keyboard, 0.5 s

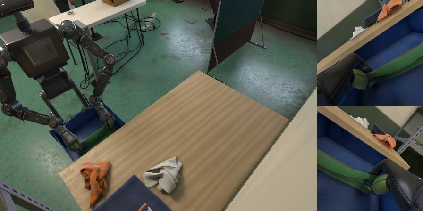R -569 1137 639, 33 93 -19, 63 -36 -68, 3, tips 16 34 125, 22 53 126, 6 52 126, -13 47 122, -28 49 109. L -411 1137 789, 17 92 -34, -64 37 68, 4, tips 15 -31 125, 21 -50 126, 4 -51 125, -12 -47 121, -28 -49 110. Base. Camera 1849, -3 76 65, 100 5 0

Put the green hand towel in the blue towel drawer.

R> a6 f7 w7 i1 x3 L> a7 f7 w7 i1 j1 x4
